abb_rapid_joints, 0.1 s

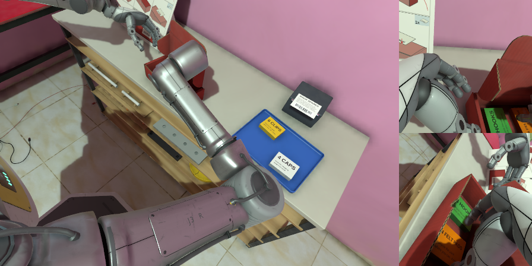R joints 56 35 -59 111 51 -62 -4, 625 22 816, 30 -5 -95, 17 99 0, 43, tips 12 10 134, 17 91 136, 7 47 80, -11 44 71. L joints 48 69 -56 109 86 -30 60, 661 205 860, -14 -75 -64, -99 7 13, 53, tips 13 -16 134, 25 -86 135, 7 -86 135, -12 -86 131. Torso joints 617. Base. Camera 230 -359 1372, 45 30 -84, 66 -75 9
T_ROB_R: MoveAbsJ [55.8,34.6,-59.0,111.4,51.1,-62.4,-4.2], vmax, fine, tool0;
T_ROB_R: g_MoveTo 43.0;
T_ROB_R: Set_thumb [11.9,10.0,133.9];
T_ROB_R: Set_index [16.6,91.2,135.6];
T_ROB_R: Set_middle [6.7,47.2,80.0];
T_ROB_R: Set_ring [-10.8,43.8,70.9];
T_ROB_L: MoveAbsJ [48.0,69.2,-55.7,109.3,85.6,-30.5,59.9], vmax, fine, tool0;
T_ROB_L: g_MoveTo 53.2;
T_ROB_L: Set_thumb [12.9,-16.3,134.4];
T_ROB_L: Set_index [24.9,-85.7,135.4];
T_ROB_L: Set_middle [6.6,-85.6,134.8];
T_ROB_L: Set_ring [-11.6,-86.3,131.0];
Set_torso [616.5];
Set_base [0.0,0.0,0.0];

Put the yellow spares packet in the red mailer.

T_ROB_R: MoveAbsJ [57.0,37.1,-57.3,116.8,53.0,-65.7,-1.5], vmax, fine, tool0;
T_ROB_R: Set_thumb [12.6,9.9,134.0];
T_ROB_R: Set_index [16.6,91.0,135.6];
T_ROB_R: Set_middle [6.7,47.4,80.3];
T_ROB_R: Set_ring [-10.4,43.6,70.3];
T_ROB_L: MoveAbsJ [48.1,69.2,-55.7,109.4,85.4,-30.5,60.1], vmax, fine, tool0;
T_ROB_L: g_MoveTo 53.4;
T_ROB_L: Set_thumb [13.3,-16.0,134.5];
T_ROB_L: Set_index [24.9,-85.8,135.9];
T_ROB_L: Set_middle [6.7,-85.9,134.6];
T_ROB_L: Set_ring [-11.7,-86.5,131.1];
Set_base [0.1,0.0,0.0];
